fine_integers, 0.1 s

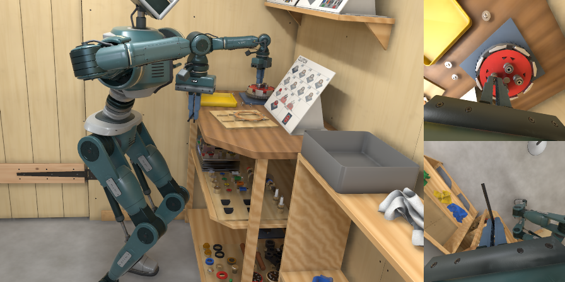R 381 -356 1027, 0 0 -100, -99 -13 0, 4. L 396 628 946, 0 -1 -100, 48 88 0, 8. Base. Camera 757 -1472 1388, -25 90 -35, 95 30 7
38109,-35638,102677,23608,-20686,27,395,39588,62831,94592,7825,30396,-92,762,0,0,0

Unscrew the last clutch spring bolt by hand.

38159,-35611,102678,23602,-20681,25,46,39753,62842,94480,-445,31370,-75,0,-2,-2,2
